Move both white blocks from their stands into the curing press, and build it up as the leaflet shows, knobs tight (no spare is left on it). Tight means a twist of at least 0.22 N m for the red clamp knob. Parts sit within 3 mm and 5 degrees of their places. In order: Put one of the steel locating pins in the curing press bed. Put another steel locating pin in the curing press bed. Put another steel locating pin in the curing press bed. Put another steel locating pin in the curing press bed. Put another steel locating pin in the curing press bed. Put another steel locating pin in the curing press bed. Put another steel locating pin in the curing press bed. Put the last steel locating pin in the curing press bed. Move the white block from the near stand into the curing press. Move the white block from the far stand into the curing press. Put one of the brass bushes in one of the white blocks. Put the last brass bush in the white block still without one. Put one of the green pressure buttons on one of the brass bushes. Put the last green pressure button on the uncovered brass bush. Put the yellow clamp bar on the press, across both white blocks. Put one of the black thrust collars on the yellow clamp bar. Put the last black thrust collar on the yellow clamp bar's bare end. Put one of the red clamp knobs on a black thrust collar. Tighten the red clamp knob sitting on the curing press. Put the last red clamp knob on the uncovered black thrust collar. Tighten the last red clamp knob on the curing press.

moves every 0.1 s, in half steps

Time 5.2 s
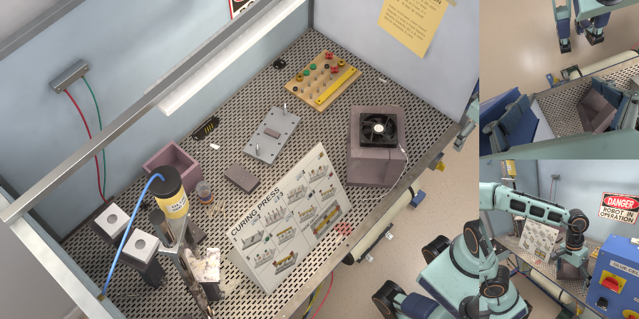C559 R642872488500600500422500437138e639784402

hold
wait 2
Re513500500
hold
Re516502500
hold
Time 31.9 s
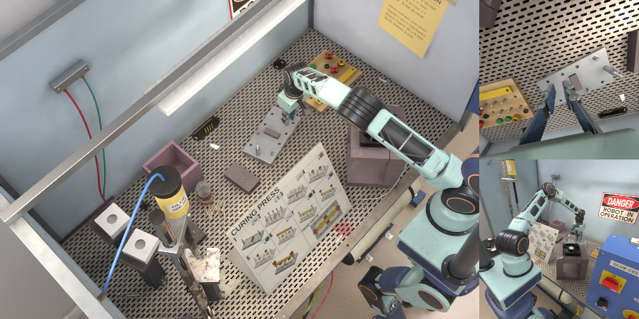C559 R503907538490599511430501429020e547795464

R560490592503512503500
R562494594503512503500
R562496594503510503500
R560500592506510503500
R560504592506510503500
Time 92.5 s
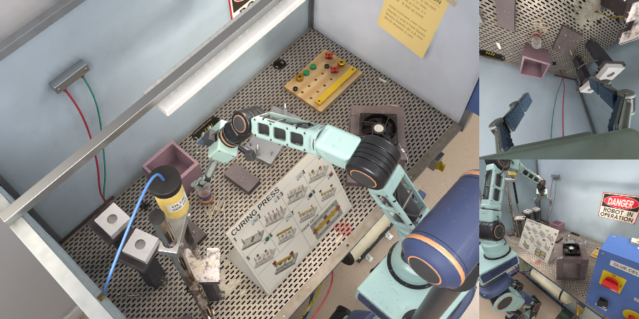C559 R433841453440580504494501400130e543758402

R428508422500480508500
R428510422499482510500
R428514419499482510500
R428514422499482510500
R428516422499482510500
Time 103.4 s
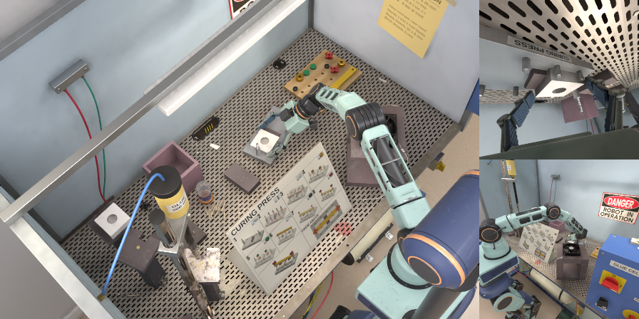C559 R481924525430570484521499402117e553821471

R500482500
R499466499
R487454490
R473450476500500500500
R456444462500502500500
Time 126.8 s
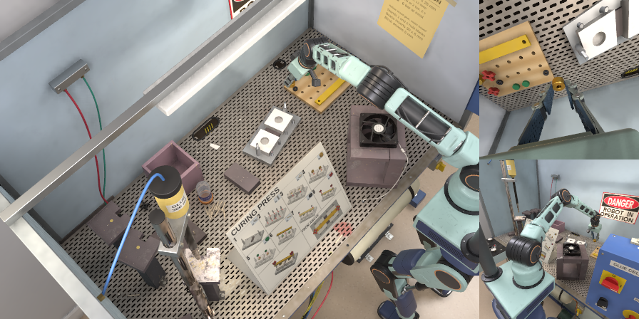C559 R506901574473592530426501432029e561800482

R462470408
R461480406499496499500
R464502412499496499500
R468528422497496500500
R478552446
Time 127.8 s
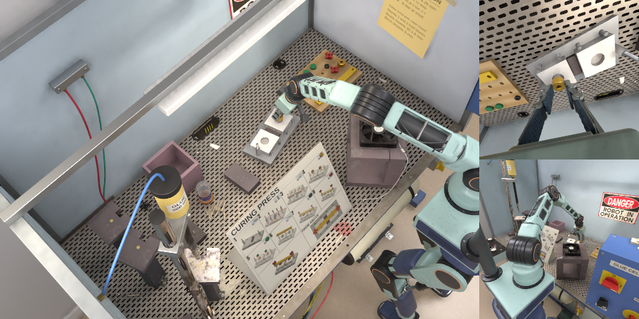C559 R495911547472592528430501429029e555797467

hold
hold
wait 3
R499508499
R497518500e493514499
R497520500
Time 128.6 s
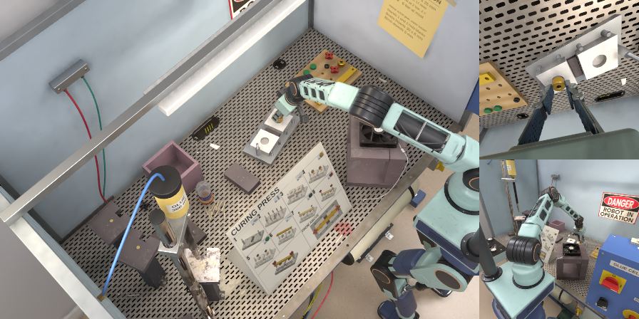C559 R494914547472592528430500429029e554799467

R499512499
R500506500
hold
R500500500
hold
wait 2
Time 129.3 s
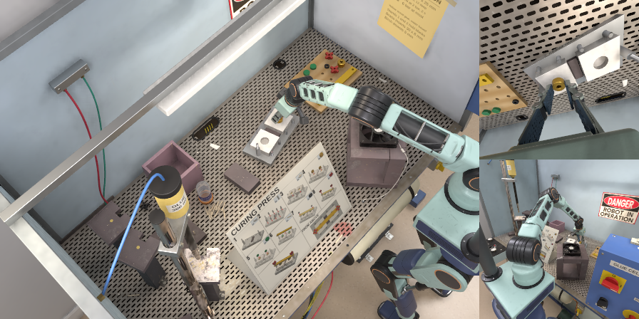C559 R494915547472592528430500429029e553800468

R500506500
R500510500
R500508500
R500502500
hold
hold
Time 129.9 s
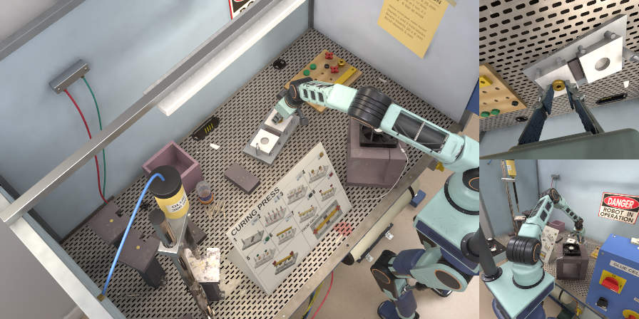C559 R494917547472592528430500429029e553801468

R500500500500500500515
R500500500500500500508
hold
hold
hold
hold
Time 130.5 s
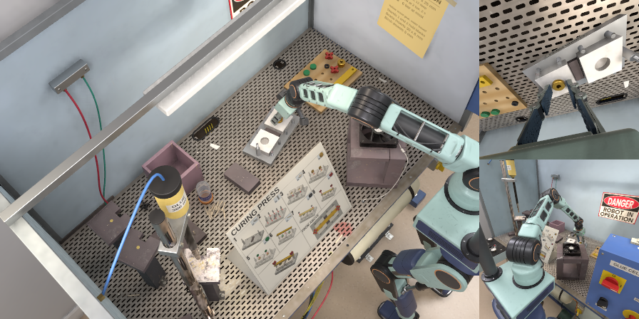C559 R494917547472592528430500429037e553801468

R500482500
R500458500500502500500
R501430501500506500500
R503410503499510499500
R506396506499514499500
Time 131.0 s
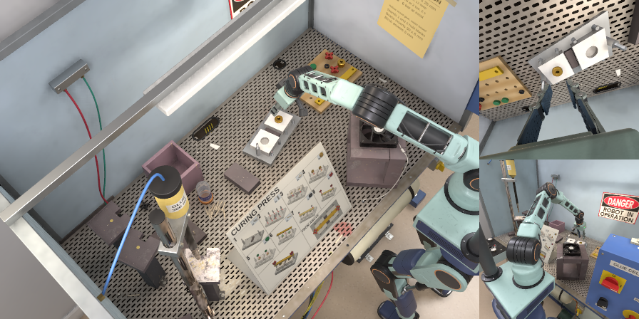C559 R495900547474592529426500433037e555794464

R508392509499518499500e510468465
R514390514499518499500e511472472
R521396521497518497500e514474486
R532400536499518499500e517474500
R542412545499518499500
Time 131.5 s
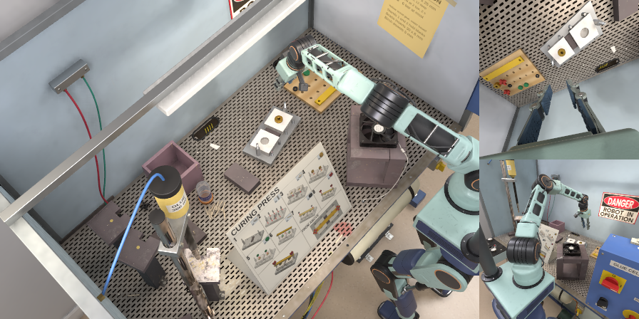C559 R501871553479593532416500446037e560785458

R558440558499520499500
R569468572499520499500
R573502577497520497500
R573526580499520499500
R569542575499520499500e498530549
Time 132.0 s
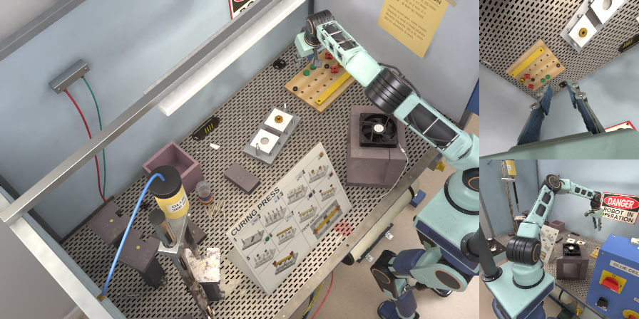C559 R518868571486593533408500462037e563785469

R568550571499520499500e495536549
R563558570499520499500e498540552
R563564570500520500500
R560568567500518500500
R559566565500518500500
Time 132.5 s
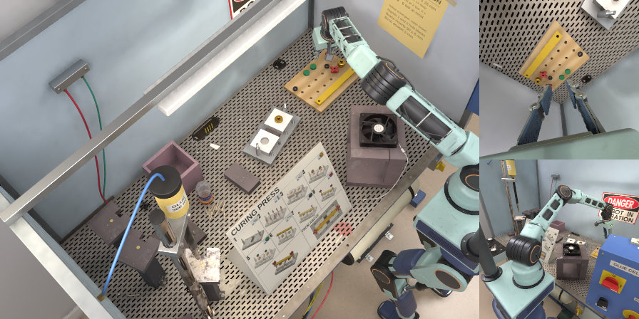C559 R537886591494594533402501481037e563797484

R558566567497518500500
R559568568497518500500
R559566568500516500500
R559564565500514500500
R551556557501512501500
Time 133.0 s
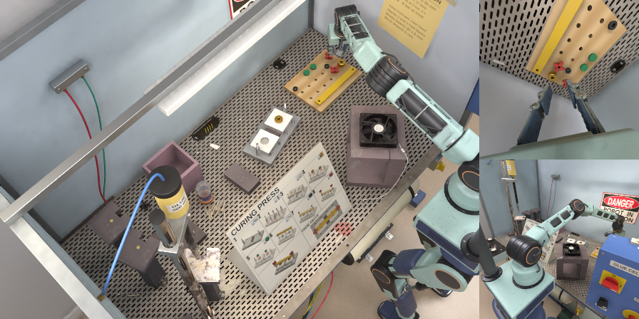C559 R553904610500595531400501496037e570814503

R541548544501508501500e522552540
R521540524501504501500
R507534507
R500518500
R499506499
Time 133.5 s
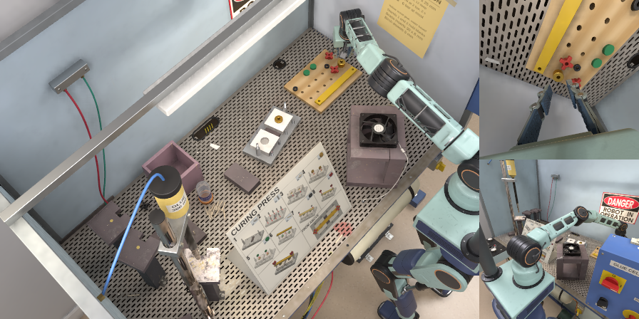C559 R558912614500595532400500499037e574823508

hold
R500500500
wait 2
R500510500
R499522501499500499500
R499534501
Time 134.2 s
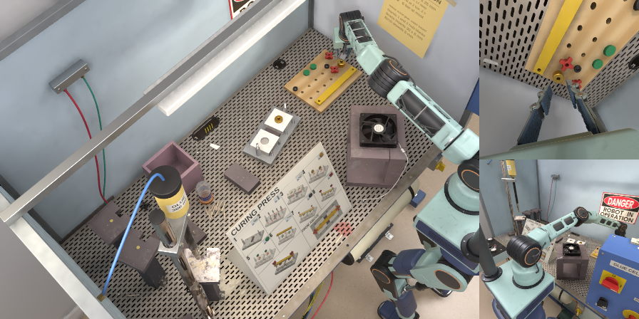C559 R557915614500595531400501499037e574825509

R500540503
R500536500
R500524500
R499512499
hold
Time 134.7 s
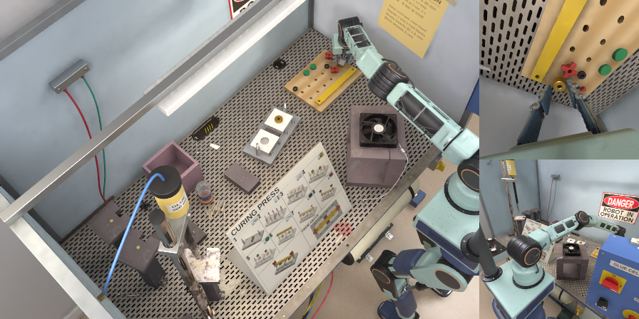C559 R557922614501595531400501499037e574829510

hold
R500498500500500500463
hold
hold
hold
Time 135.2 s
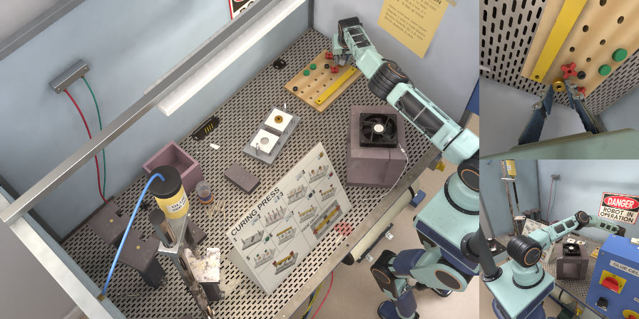C559 R557922614501595531400501499030e574829510

hold
hold
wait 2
R499488501
R499474501
R500464500
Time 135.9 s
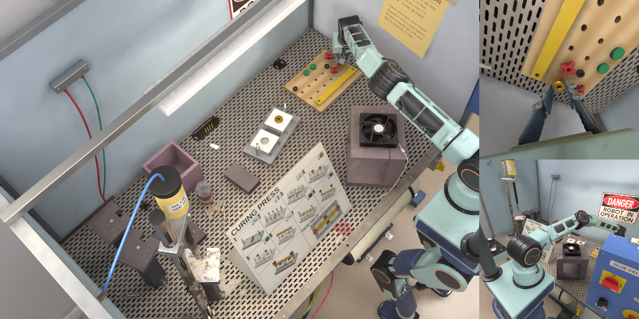C559 R557920614501595531400501499029e574828510

R501464499
R500478500
R500492500
hold
hold
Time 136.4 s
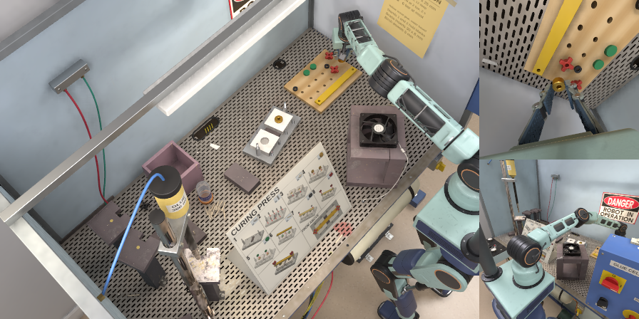C559 R557915614501595531400501499029e574825510

R496486493
R490470484500498500500
R475456463
R462456442500498500500
R449460426500496500500e452450435
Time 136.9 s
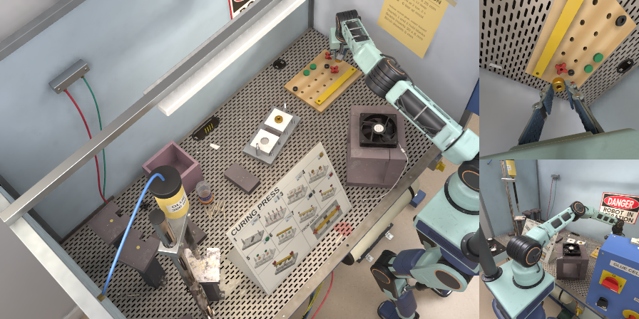C559 R552907607499595532400500498029e569815502

R444466421499496499500
R440474416499496499500
R438480415499496499500
R438484418499496499500
R437486419499496499500
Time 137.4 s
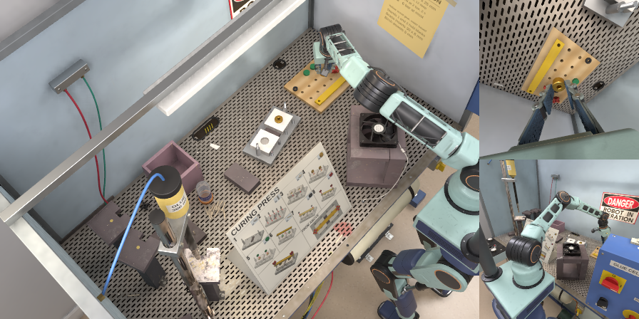C559 R536900584498595532400500494029e558804482

R435488420497496500500
R434490419497494500500e475492438
R431494419
R431498422500496500500
R431498425500494500500
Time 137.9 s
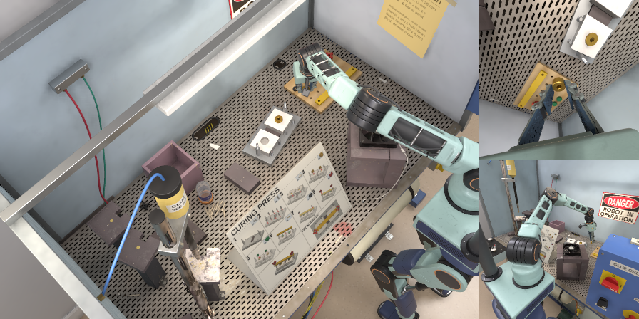C559 R517898563497595531401500489029e552801465

R430498423
R427502423500496500500
R427506426500494500500
R425508425e485522453
R427510423500496500500e483528455
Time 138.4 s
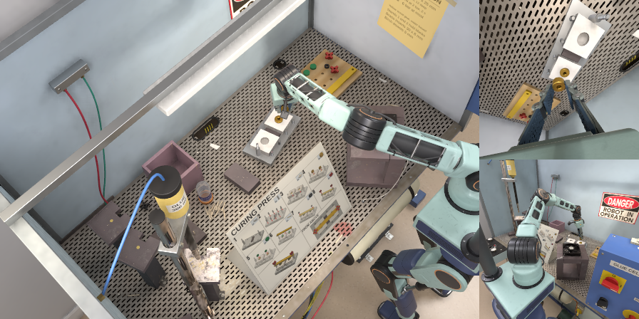C559 R497899542496595531401500485029e548805452

R428516425500496500500e485530459
R432520429499496501500
R447528443
R462536459501498501500
R480538480
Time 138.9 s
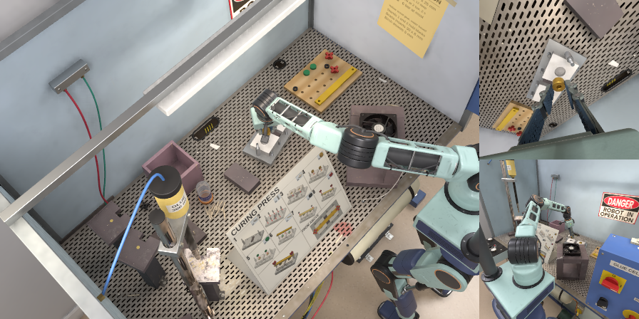C559 R482905526495595531402500483029e544813444

R493532493
R501518499
hold
R500498500
hold
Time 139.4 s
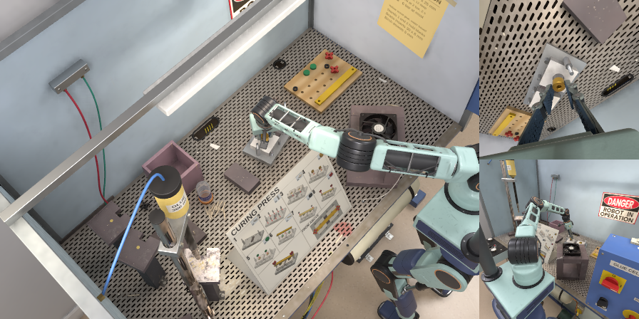C559 R480910524494595531402500482029e543815444

hold
hold
hold
R500508500
R499516499
R499518499
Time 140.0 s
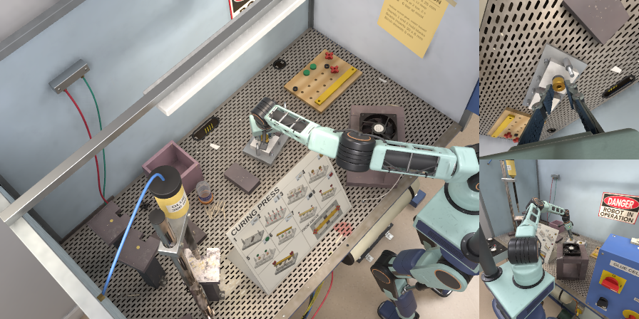C559 R480913524494595531402500482029e543817444

R500514500
R501510501
R500508500
hold
hold
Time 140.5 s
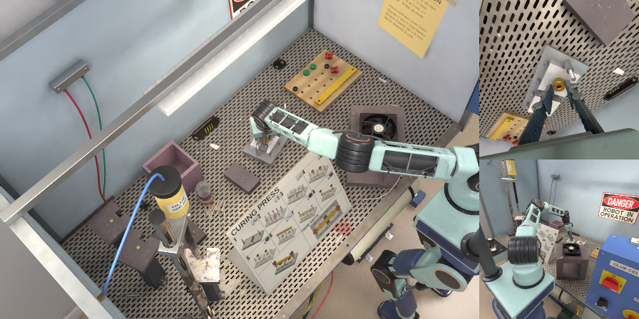C559 R480915524494595531402500482029e543818445

R500500500
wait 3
R500506500
R500512500
R500510500
hold
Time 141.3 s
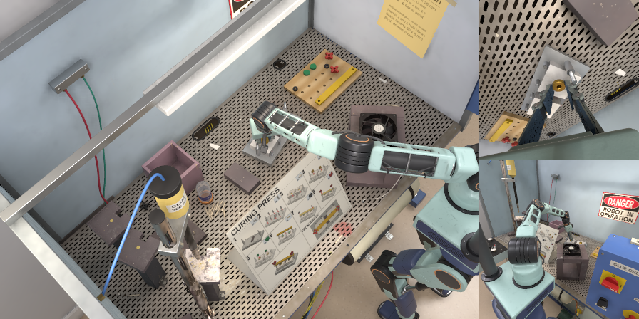C559 R480917524494595531402500482029e543819445

hold
R500500500500500500514
R500500500500500500508
hold
hold
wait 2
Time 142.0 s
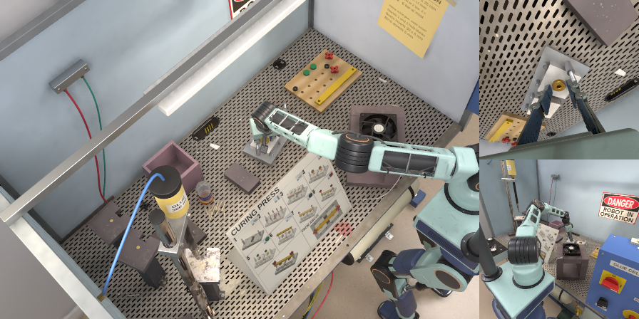C559 R480917524494595531402500482037e543819445

R500486500
R503470503
R511460520503502500500
R522460543
R535460564506504500500e507480516
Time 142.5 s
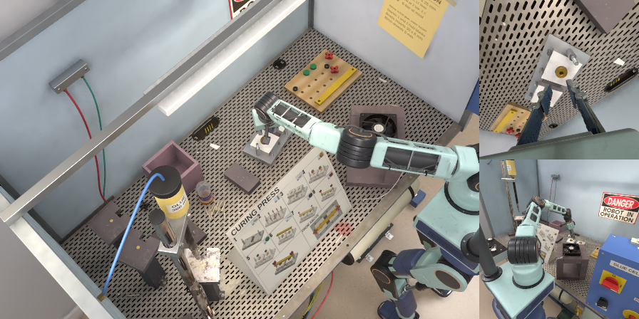C559 R482909529495594533401500483037e544815446

R543460578508508503500e507482518
R548466582510508501500e507484524
R550470588511508500503e507488530
R549476589511508500503e507494530
R549484589511508500495e505502534
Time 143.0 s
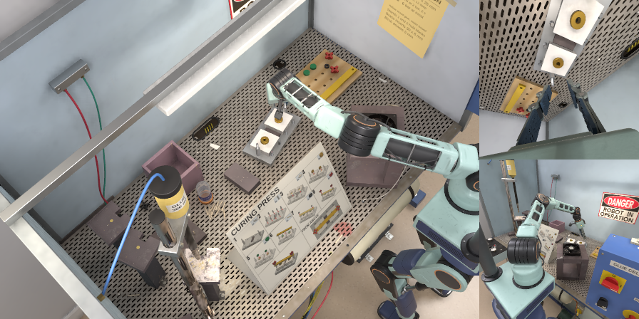C559 R497900554496591542400500491040e546811453

R550492591511508500500e504508538
R550498591513508501500e504510541
R549502589513508501500e504516541
R549506589511508500500e505524545
R548512591511508500500
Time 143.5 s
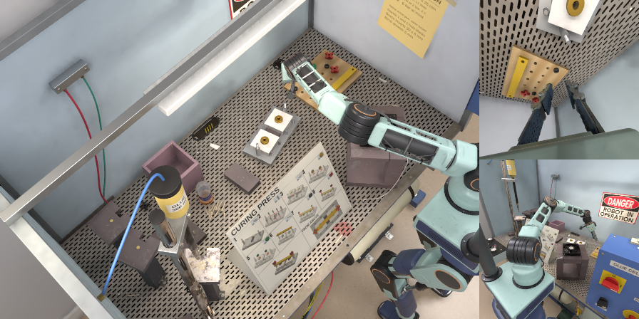C559 R511900579500586551400501499033e547815465

R550518591511508500500
R550522591511508500500
R548522588510508501500
R548524588510506501500
R548526585511506500500
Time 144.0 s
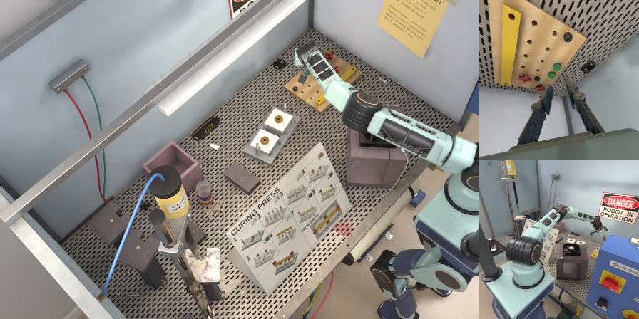C559 R524906603504581559400501506033e552824482

R538530569508504500500
R525532548506502500500
R513532524504502501500
R503530506
R499518499
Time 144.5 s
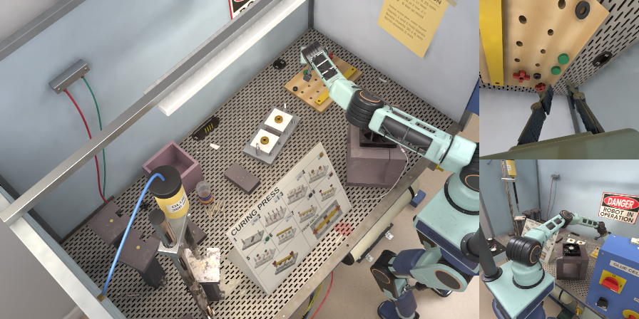C559 R529915612505578562400500508033e556834490

hold
hold
R499500499
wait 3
R500510500
R499522499
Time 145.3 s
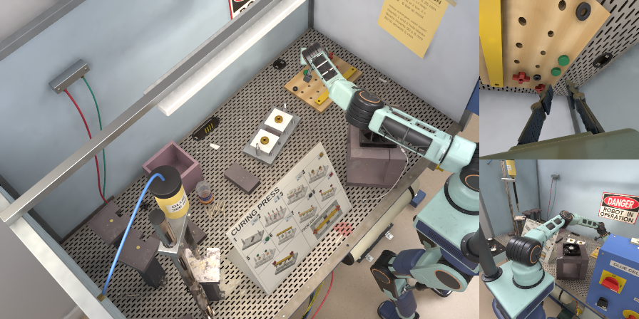C559 R529916612505578562400500508033e556835490

R499534499
R499538499
R500534500
R500524500e501522499
R500512500
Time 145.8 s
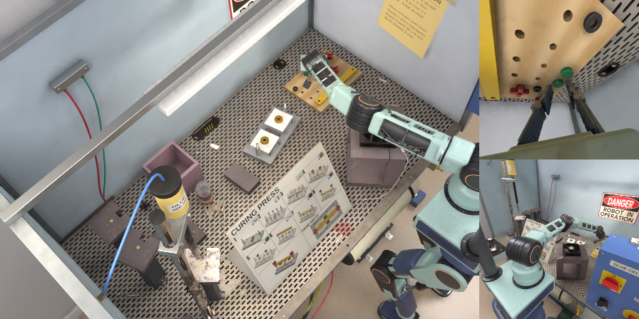C559 R529924612505578562400500508033e556841491

R500504500
hold
hold
hold
R500500500499500499467
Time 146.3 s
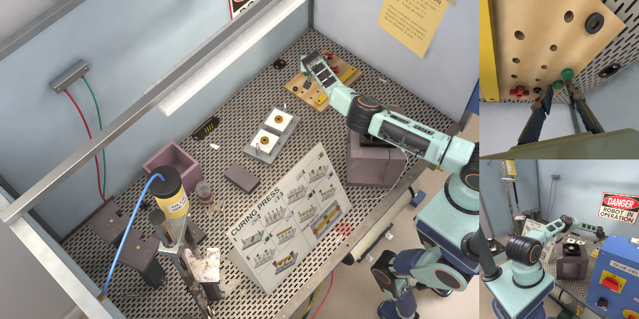C559 R529925612505578562400500508033e556842491

hold
R500500500
hold
hold
hold
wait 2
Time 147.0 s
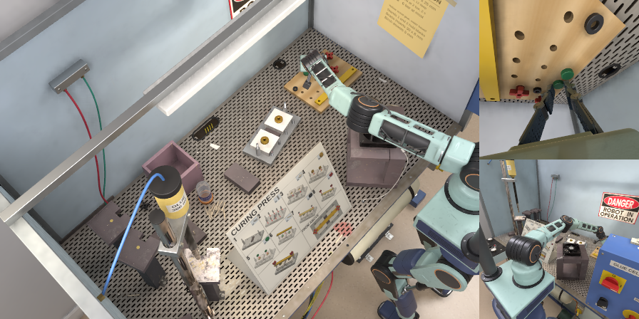C559 R529925612506579562400501508024e556842491

R500492500
R500482500
R500472500
R500468500
R499470499
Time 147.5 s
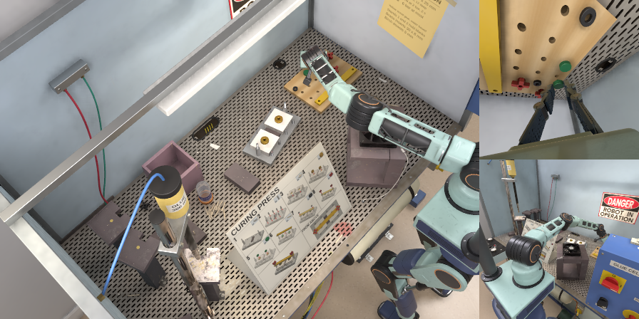C559 R529918612506579562400501508024e556838491

R499474499
R500486500
hold
hold
hold
R493490487501494501500
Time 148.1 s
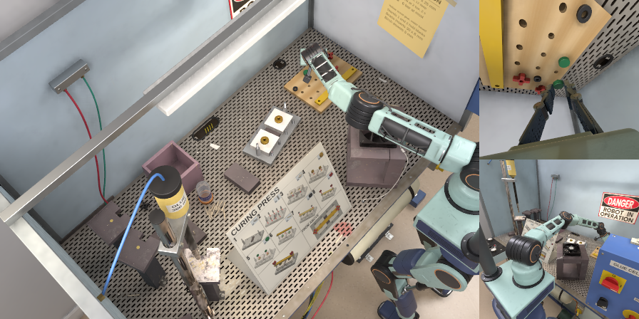C559 R529916612506579561400501508024e555835490

R483480472501490501500
R473466448500484500500
R465460431499476499500
R457454416499470499500
R455456412499468499500
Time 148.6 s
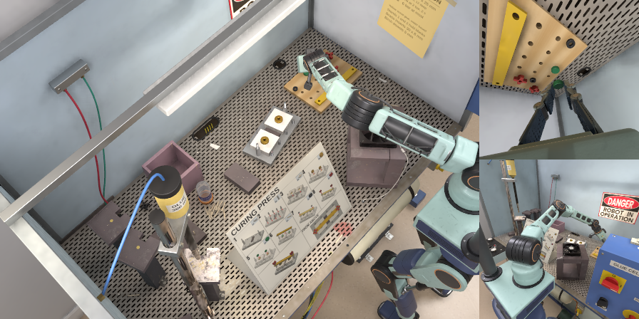C559 R521907597493578562401500489024e551816477

R454460411499464499500e517404458
R454462411499464499500
R452466409497464500500
R452470409497462500500
R452476409500462500500
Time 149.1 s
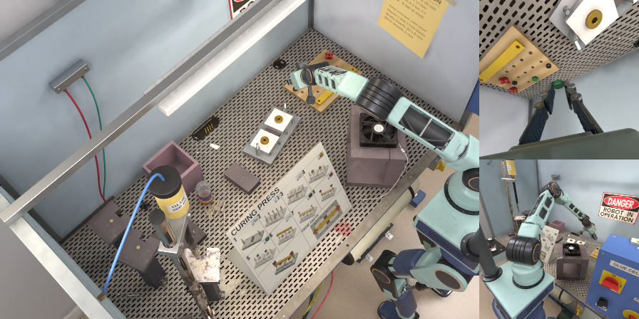C559 R508897572473578556410501456024e560791469

R450484406500464500500
R450500406497466500500
R454518413497470500500
R465540436499476501500
R478554460499482501500
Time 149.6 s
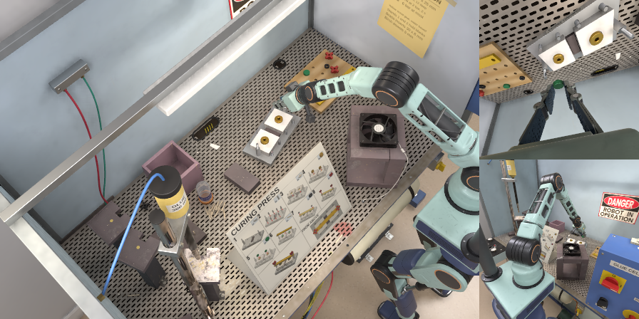C559 R496900548458578546427501432024e567782472

R490552482
R499540496
R500522500
hold
hold
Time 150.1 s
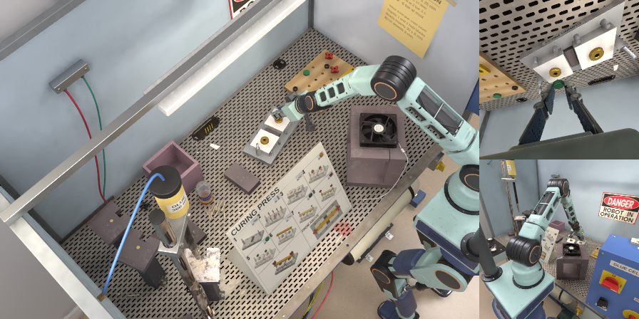C559 R494908546456579543430500429024e568786479

hold
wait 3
R504508499
R507516499
R504520499
R500518500
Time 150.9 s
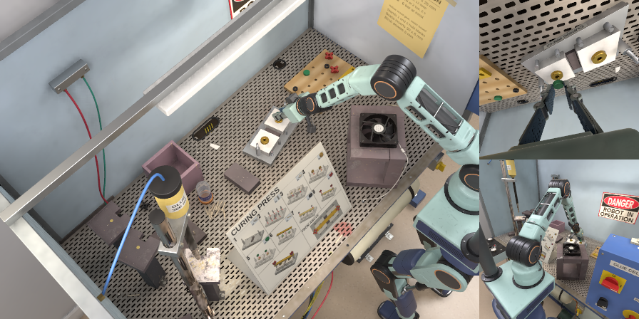C559 R495911546456579544430500429024e568787481

R499514501
R500512500
R500514500
R500514500
hold
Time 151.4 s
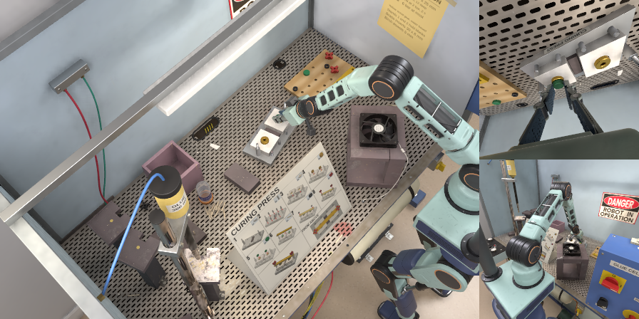C559 R495915546456579544430500429024e567790483

hold
hold
R500502500500500500515
R500502500500500500508
hold
hold
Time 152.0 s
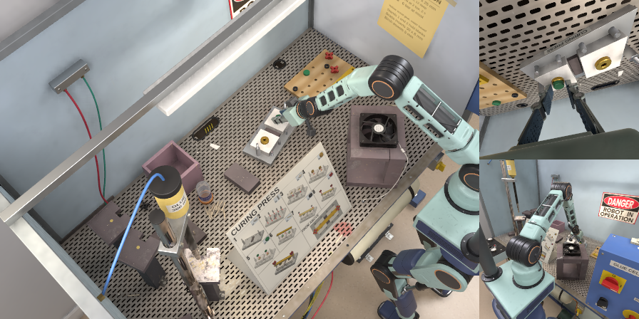C559 R495915546456579544430500429032e567790483

hold
hold
R500482500
R500462500
R501434501499500499500
R504416504497502497500
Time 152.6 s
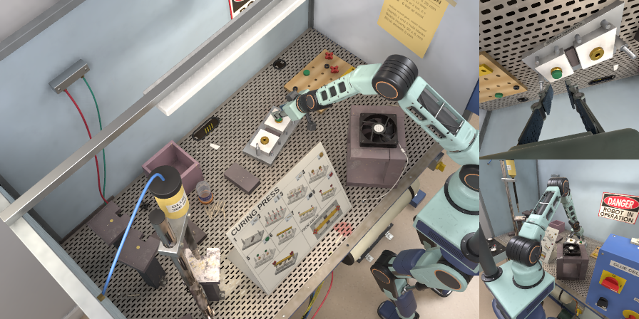C559 R495905546456579543430500429033e569785479

R506400511497502497500
R508398520497502494500
R514404537497504494500
R521418552
R534452574497504497500e511498520
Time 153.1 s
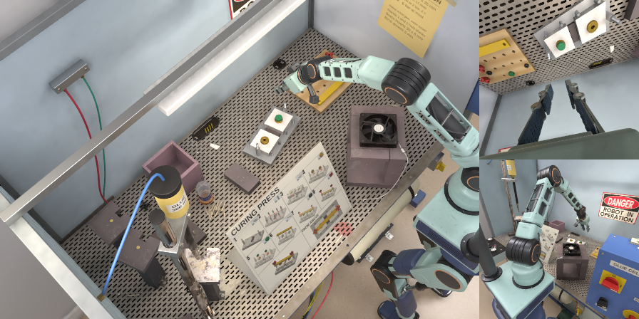C559 R500880556460581542428500431033e572775468

R539486588496504496500e505516542
R538520589496502496500e502532562
R538540589497502497500
R541554586497504497500
R538560581496504496500
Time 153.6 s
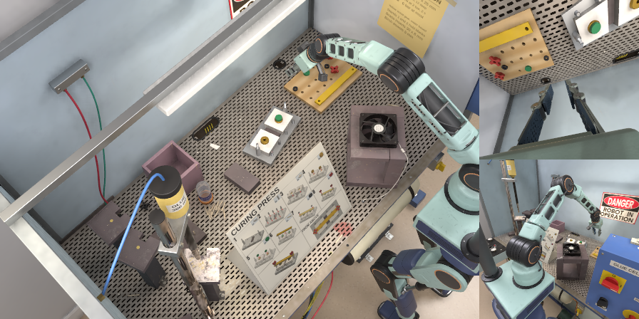C559 R510887577464584540426500433033e573784484

R536564579496504496500
R535564578496502499500
R536564577496502499500
R538562578497504497500
R529556564499502499500
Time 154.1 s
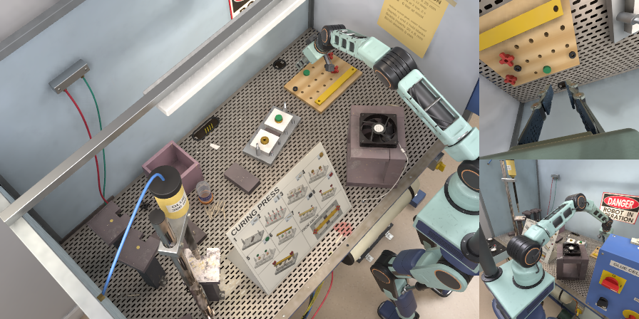C559 R520906601469588536424500435033e575804502

R522548548499502499500
R513540527
R504532510
R499518501
hold
